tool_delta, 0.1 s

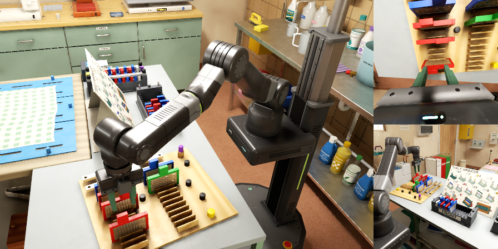R -155 659 576, 0 100 0, 89 0 45, 42. Base. Camera 1630, 2 57 82, 100 -3 0

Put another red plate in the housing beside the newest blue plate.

R483490503500500500500 B500500500
